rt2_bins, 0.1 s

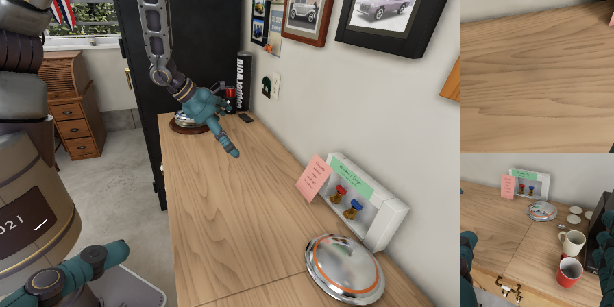R 703 -55 309, 40 84 -37, 91 -42 4, 202, tips 0 -119 232, 37 116 235, 0 116 235, -37 116 235. L 436 649 142, 46 47 -75, 62 -78 -9, 202, tips 0 150 209, 37 -148 215, 0 -148 215, -37 -148 215. Camera 831 -95 602, -39 73 -56, 88 47 1

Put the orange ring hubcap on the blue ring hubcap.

0 128 128 128 128 128 128 0 128 128 128 128 128 128 128 128 128 128 128 128 142 119 127 128 128 126 0 128 128 128 128 128 128 128 128 128 128 128 128
